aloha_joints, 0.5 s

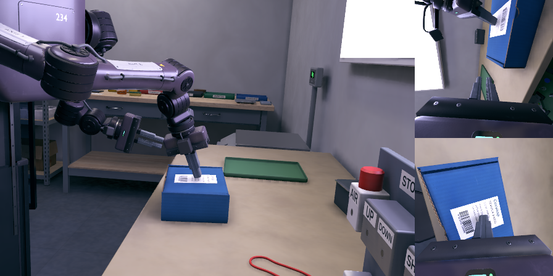R joints 70 -14 -87 69 -68 -30 51, 421 241 93, 22 29 -93, 89 33 31, 0. L joints -66 31 -33 138 74 9 -76, 241 314 138, 83 49 -26, -22 -14 -96, 10. Torso joints 797. Base. Camera 946 -698 408, -46 87 -20, 88 48 6
[-1.151, 0.547, -0.576, 2.410, 1.295, 0.149, -1.329, 0.09, 1.220, -0.248, -1.522, 1.199, -1.194, -0.527, 0.892, 0.00, 0.797, 0.000, 0.000, 0.000]

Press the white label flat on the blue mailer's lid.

[-1.160, 0.554, -0.566, 2.411, 1.300, 0.148, -1.317, 0.09, 1.216, -0.249, -1.523, 1.196, -1.191, -0.528, 0.888, 0.00, 0.797, 0.000, 0.000, 0.000]
